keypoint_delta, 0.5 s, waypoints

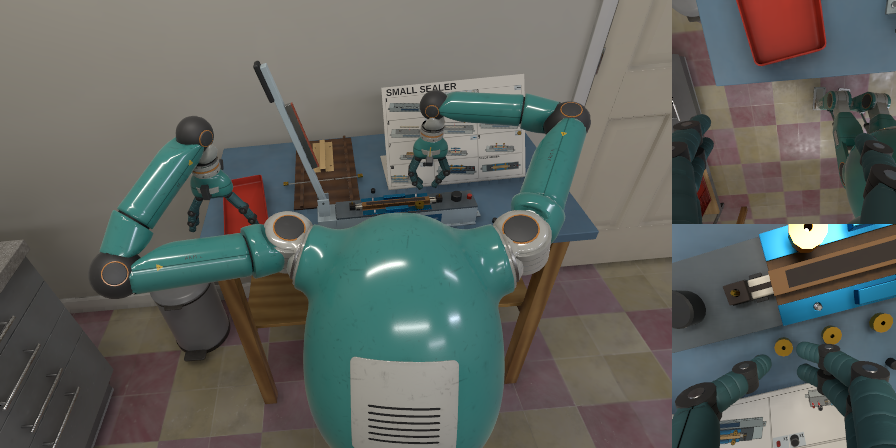R 201 749 1006, -1 100 0, -99 -1 15, 22, tips 0 -20 145, 12 19 146, -12 19 147. L -311 652 767, 0 100 0, 100 0 -8, 126, tips 0 75 145, 12 -74 147, -12 -74 147. Base. Camera 826, -5 66 75, 100 8 0

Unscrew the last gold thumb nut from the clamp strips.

R486476462470499472527500525t500504499i500497500m500497499 L500500500 B500500500
